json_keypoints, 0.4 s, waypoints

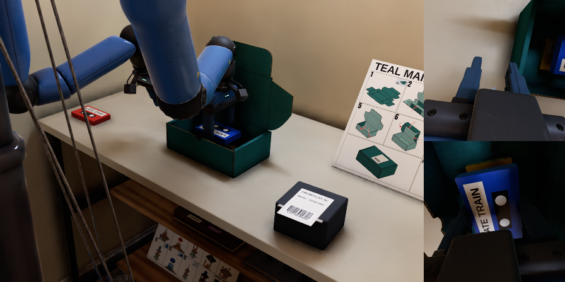R 522 3 71, -1 0 -100, 100 1 -1, 68. L 479 170 116, 43 0 -90, 0 -100 0, 36. Base. Camera -430 -801 680, 67 58 -46, 66 -75 2
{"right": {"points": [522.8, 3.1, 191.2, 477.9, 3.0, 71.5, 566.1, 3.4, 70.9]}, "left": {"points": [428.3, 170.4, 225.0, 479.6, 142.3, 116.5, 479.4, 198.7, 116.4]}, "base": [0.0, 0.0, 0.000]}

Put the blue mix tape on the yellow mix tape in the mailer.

{"right": {"points": [521.3, 3.5, 158.9, 482.5, 2.8, 38.8, 560.7, 3.1, 39.0]}, "left": {"points": [428.8, 169.5, 225.1, 479.6, 141.6, 116.3, 479.3, 198.0, 116.4]}, "base": [0.5, -0.1, 0.000]}
